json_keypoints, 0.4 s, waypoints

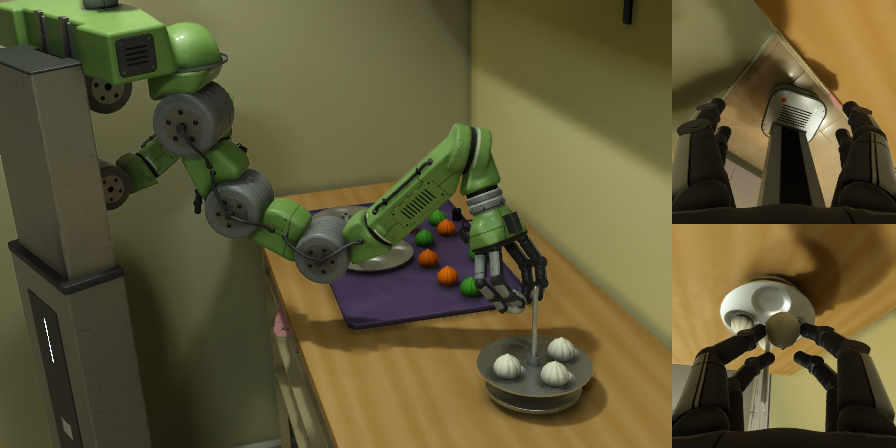R 369 -677 983, -2 -48 -88, 100 -4 0, 35, tips 19 -26 147, 18 25 146, -18 19 146, -18 -20 145. L 344 192 901, 0 0 -100, 31 -95 0, 126, tips 18 74 147, 18 -74 147, -18 -74 147, -18 74 147. Base. Camera -632 -1531 1663, 55 74 -38, 78 -62 -6
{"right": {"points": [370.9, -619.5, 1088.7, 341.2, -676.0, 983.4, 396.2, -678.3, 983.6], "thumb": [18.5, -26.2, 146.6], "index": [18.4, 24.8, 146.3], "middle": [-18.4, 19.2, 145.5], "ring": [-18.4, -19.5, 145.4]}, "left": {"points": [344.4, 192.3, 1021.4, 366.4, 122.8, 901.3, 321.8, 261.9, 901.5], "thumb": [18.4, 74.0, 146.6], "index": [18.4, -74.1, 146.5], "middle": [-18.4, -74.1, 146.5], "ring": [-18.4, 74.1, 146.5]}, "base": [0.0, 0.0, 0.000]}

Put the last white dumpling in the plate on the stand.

{"right": {"points": [354.6, -637.8, 1071.4, 330.5, -694.8, 966.6, 370.8, -697.5, 966.6], "thumb": [18.5, -22.4, 145.7], "index": [18.4, 19.5, 145.2], "middle": [-18.4, 19.1, 145.6], "ring": [-18.4, -19.4, 145.4]}, "left": {"points": [344.5, 192.5, 1021.3, 366.4, 122.9, 901.3, 321.8, 262.0, 901.4]}}
